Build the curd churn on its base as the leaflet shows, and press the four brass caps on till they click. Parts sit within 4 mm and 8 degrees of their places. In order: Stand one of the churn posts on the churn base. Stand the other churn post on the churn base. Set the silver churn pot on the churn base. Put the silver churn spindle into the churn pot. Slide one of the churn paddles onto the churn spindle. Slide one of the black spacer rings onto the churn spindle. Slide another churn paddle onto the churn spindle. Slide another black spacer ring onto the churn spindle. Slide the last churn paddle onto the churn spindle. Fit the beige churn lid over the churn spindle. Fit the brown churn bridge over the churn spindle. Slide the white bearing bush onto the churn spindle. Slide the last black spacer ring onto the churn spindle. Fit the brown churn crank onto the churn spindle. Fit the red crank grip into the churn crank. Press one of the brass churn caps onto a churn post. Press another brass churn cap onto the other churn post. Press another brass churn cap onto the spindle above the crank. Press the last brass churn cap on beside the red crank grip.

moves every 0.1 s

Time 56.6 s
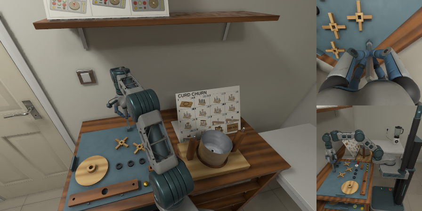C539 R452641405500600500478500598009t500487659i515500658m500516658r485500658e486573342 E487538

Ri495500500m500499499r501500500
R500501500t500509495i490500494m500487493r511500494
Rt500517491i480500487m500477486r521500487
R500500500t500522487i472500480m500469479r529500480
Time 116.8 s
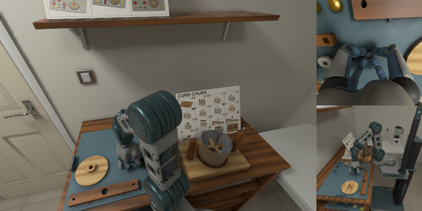C539 R464669346500600500417500556027t500476657i523500657m500522658r477500657e498553306 E487538

R507475501m500492496
R517471503
R529469504
R539468505
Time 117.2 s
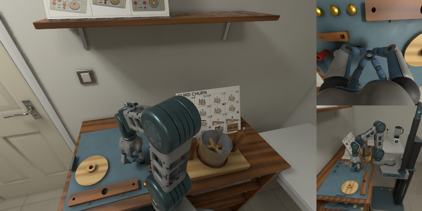C539 R471657347500600500417500556027t500476657i523500657m500522657r477500657e508552299 E487538

R544469505
R546470505
R546469505e522505478
R545468506e517506480
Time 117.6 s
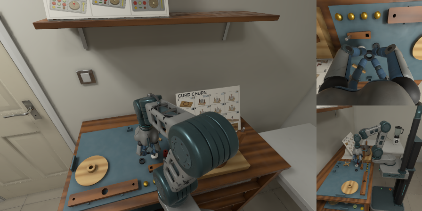C539 R489644349499600500417499556027t500476657i523500657m500522657r477500657e520554288 E487538

R544468506
R545469506
R545468506
R545468505
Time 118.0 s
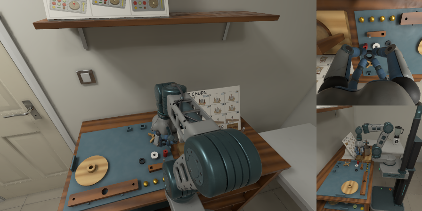C539 R508630352499600500417499556027t500476657i523500657m500522657r477500657e526557282 E487538

R546469505m501492497
R547471506m501492497
R547472507m501492497
R548474507m501492497
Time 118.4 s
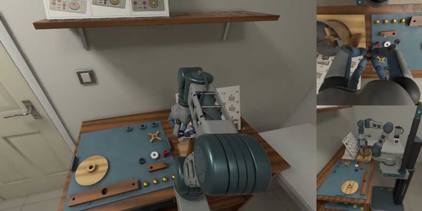C539 R528617354499600500417499556027t500476657i523500657m500522657r477500657e529557282 E487538

R550476506m502492497
R551478506m502492497
R551478506m502492497
R549479506m502492497
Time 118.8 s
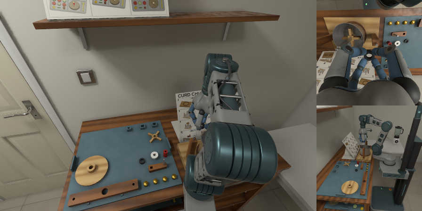C539 R549608356500600500417500556027t500476657i523500657m500522657r477500657e535555287 E487538

R547482505m502492497
R542486505m502492496
R535492506m502492496
R525499507m502492496
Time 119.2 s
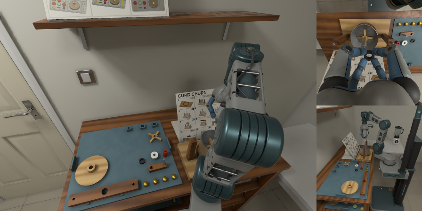C539 R566601359499600500417499556027t500476657i523500657m500522657r477500657e541553294 E487538

R515507508m502492497
R507510507m502492497
R502509505m502492497
R499507503m502492497
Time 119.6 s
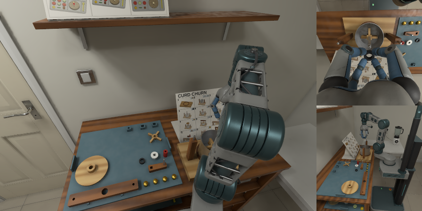C539 R570605361500600500417500556027t500476657i523500657m500522657r477500657e543553296 E487538

R499504502m502492497
R499503501m502492497
R500503501m502492497
Rm502492497
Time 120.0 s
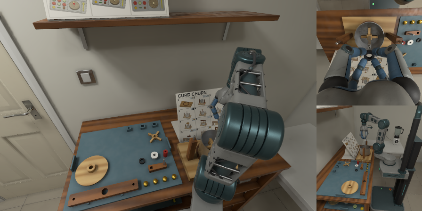C539 R570606362500600500417500556027t500476657i523500657m500522657r477500657e543553296 E487538

Rm502492497
Rm502492497
Rm502492496
Rm502492496
R500501498m502492497
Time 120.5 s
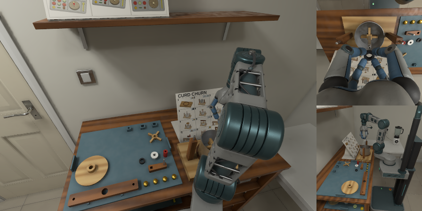C539 R570607362500600500417500556027t500476657i523500657m500522657r477500657e543553296 E487538

R500501494m502492497e494500496
R501502490m502492497
R501503489m503492497
R502504492m503492497r506500498
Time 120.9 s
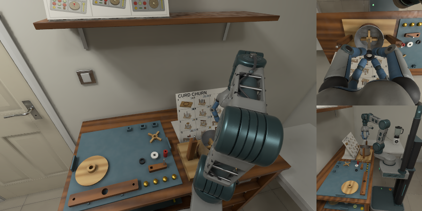C539 R571608358500600500417500556027t500476657i523500657m500522657r477500657e541553294 E487538

R501505496m503492497
R500505499m503492496
R500505500m503492496
R500506500m503492496
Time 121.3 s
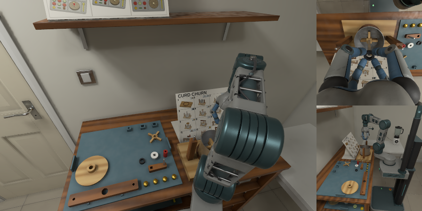C539 R571610358500600500417500556027t500476657i523500657m500522657r477500657e541554293 E487538

R500507500m503492497
R500507500m503492497
R500507500m503492497r507500497
R500507500m503492497
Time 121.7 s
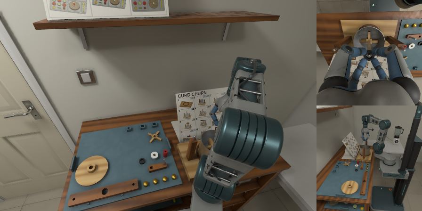C539 R571613358500600500417500556027t500476657i523500657m500522657r477500657e540554293 E487538

R500507500m503492497
R500506500m503492496
R500503500m503492496
Rm503492496
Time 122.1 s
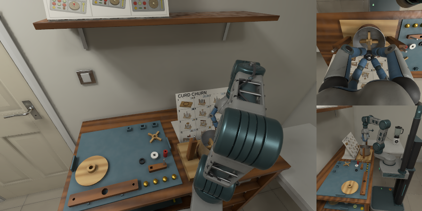C539 R571615358500600500417500556027t500476657i523500657m500522657r477500657e540554292 E487538

Rm503492497
Rm503492497
R500505500m503492497
R500513500m503492497
R500523500m503492497
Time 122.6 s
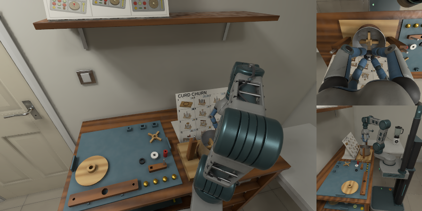C539 R571618358500600500417500556027t500476657i523500657m500522657r477500657e540554292 E487538

R500531500m503492497
R500533500m503492497
R500528500m503492497
R500521500m503492497
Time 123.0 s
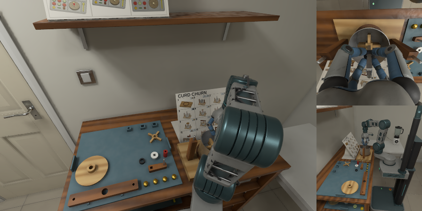C539 R571631358500600500417500556027t500476657i523500657m500522657r477500657e541553293 E487538

R500514500m503492497
R500507500m503492497
R500502500m503492497
Rm503492497
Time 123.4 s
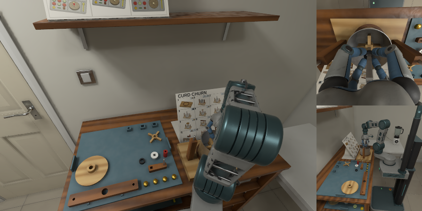C539 R571635358500600500417500556027t500476657i523500657m500522658r477500657e541553294 E487538

Rm503492497
Rm503492496
Rt500503499i497500499m501496498r503500499
Rt500501500i500500499m500501500r499500500
Rt500498500i502500500m500502500r498500500
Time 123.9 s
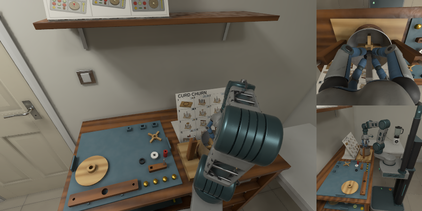C539 R571634358500600500417500556028t500476658i524500657m500523658r476500658e541553294 E487538

Rt500496500i504500500m500504500r496500500
Rt500493500i507500501m500507500r494500500
Rt500495500i505500500
Rm500504500
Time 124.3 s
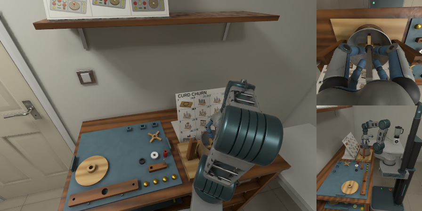C539 R571634358500600500417500556041t500470658i530500658m500529658r471500658e541553294 E487538

hold
hold
hold
R500494500t500488500i512500500m500512500r488500500
R500485500t500476500i524500500m500524500r476500500
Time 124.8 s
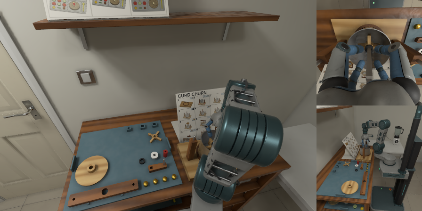C539 R571633358500600500417500556055t500462658i536500657m500537658r464500658e541553294 E487538

R500476500t500472500i530500500m500529500r470500500
R500471500t500480499
R500470500t500490500m500512499
R499472500t500497500
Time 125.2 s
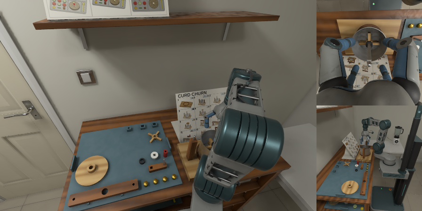C539 R571621358500600500417500556105t500438657i562500657m500561658r439500658e540554292 E487538

R495477500
R488481499
R475488499
R463494500
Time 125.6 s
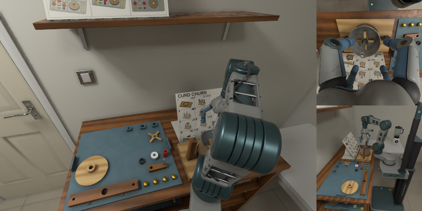C539 R563614357500600500417500556106t500438658i562500657m500563657r438500658e538554291 E487538

R453501504
R448507509500499500500
R449513516
R452516523500499500500
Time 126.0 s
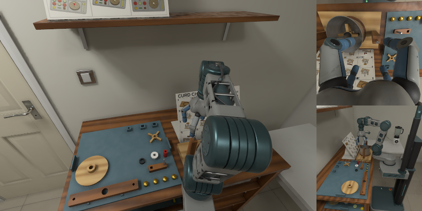C539 R542617362501600500417500555106t500438658i562500657m500563657r438500658e534555290 E487538

R455521525
R457525525500498501500
R458529524
R460531524
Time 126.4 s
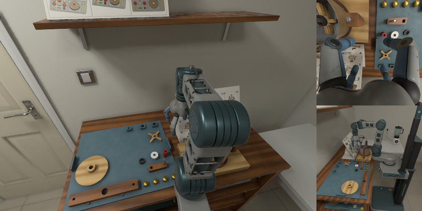C539 R524628373500600499416501554106t500438658i562500657m500563657r438500658e529553300 E487538

R460533523501499501500
R460533523
R461533523501499500500
R461532523501499500500
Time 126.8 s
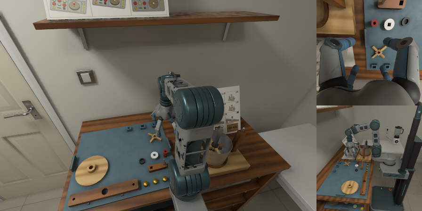C539 R507642382501600499415501553106t500438658i562500657m500563657r438500658e522553314 E487538

R463532521
R467531519
R477530515
R487528509
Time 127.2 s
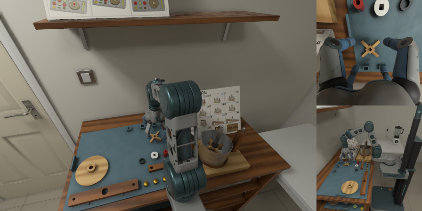C539 R495655389501600499415501552106t500438658i562500657m500563657r438500658e514556327 E487538

R495520504
R499512501
R500506501
R501504501
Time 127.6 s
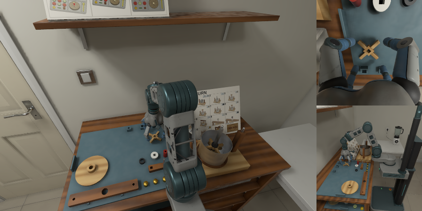C539 R493660390500600500415500552106t500438658i562500657m500563657r438500658e512558331 E487538

R501503500
hold
R500501500
hold
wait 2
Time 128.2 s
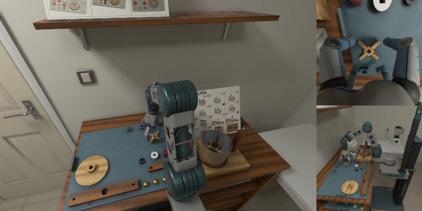C539 R494661390500600500415500552106t500438658i562500657m500563657r438500658e512558331 E487538

R500506499
R500513499
R500516500
R500516500
